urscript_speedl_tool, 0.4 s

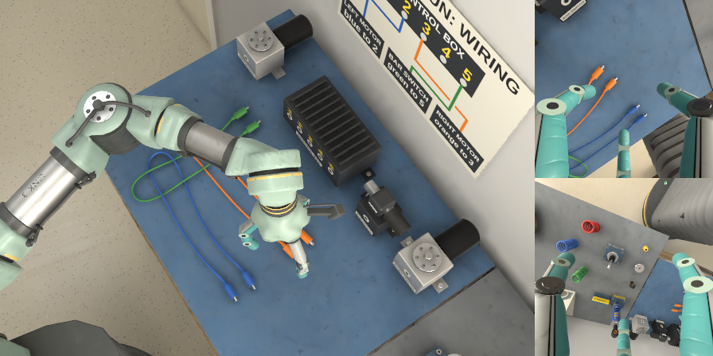R 91 973 -95, 0 100 0, -39 0 92, 142, tips 0 -82 147, 71 41 147, -71 41 147. L 29 1147 335, 9 98 -16, 46 -18 -87, 95, tips 0 60 147, 46 -27 147, -46 -27 147. Base. Camera 1256, 0 93 37, 100 0 0

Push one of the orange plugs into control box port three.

speedl(in_tool([0.000, 0.001, 0.000, 0.00, 0.00, 0.00]), a=5) # right
rq_move(0) # right
set_thumb([0.000, 0.000, 0.000]) # right
set_index([0.000, 0.000, 0.000]) # right
set_middle([0.000, 0.000, 0.000]) # right
speedl(in_tool([0.037, -0.066, 0.010, -0.29, 0.03, -0.12]), a=5) # left
rq_move(143) # left
set_thumb([0.000, -0.027, -0.001]) # left
set_index([-0.031, 0.017, -0.031]) # left
set_middle([0.031, 0.017, -0.031]) # left
set_base([0.000, 0.000, 0.000])
